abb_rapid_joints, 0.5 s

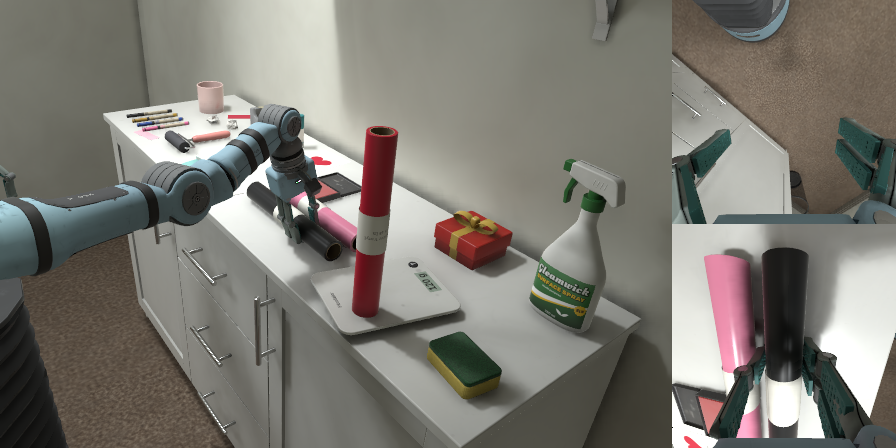R joints 75 29 32 3 -95 -72, 545 -498 28, 17 -17 -97, -69 68 -24, 41. L joints 69 0 46 0 -115 0, 552 212 7, 0 0 -100, 0 100 0, 120. Torso joints 195. Camera -388 -675 570, 86 10 -49, 15 -99 5
T_ROB_R: MoveAbsJ [74.7,29.0,31.8,3.2,-95.0,-71.8], vmax, fine, tool0;
T_ROB_R: g_MoveTo 41.5;
T_ROB_L: MoveAbsJ [68.6,0.0,46.1,-0.1,-114.7,-0.1], vmax, fine, tool0;
T_ROB_L: g_MoveTo 120.0;
Set_torso [195.1];

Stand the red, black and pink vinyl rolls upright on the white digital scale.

T_ROB_R: MoveAbsJ [80.6,28.3,35.3,-4.1,-103.8,-75.8], vmax, fine, tool0;
T_ROB_R: g_MoveTo 31.9;
T_ROB_L: MoveAbsJ [68.5,0.0,46.2,0.0,-114.7,-0.1], vmax, fine, tool0;
